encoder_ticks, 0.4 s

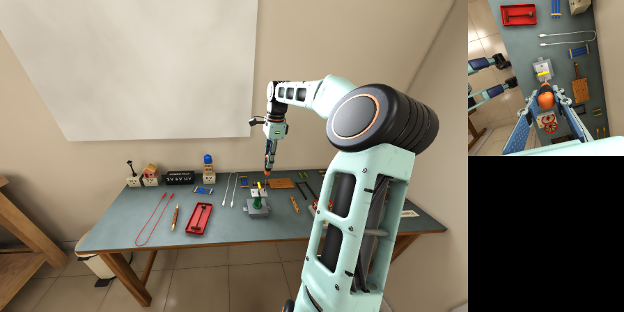R joints 45 28 45 76 -19 82 -83, 539 -132 303, 3 0 -100, 99 -13 3, 32. Torso joints 306. Base. Camera 9 119 666, 84 -16 -51, -18 -98 0
2561,2361,2564,2918,1830,2984,1099,32,306,0,0,2048

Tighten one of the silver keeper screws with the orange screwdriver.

2627,2397,2675,2926,1774,2992,679,0,307,0,0,2048
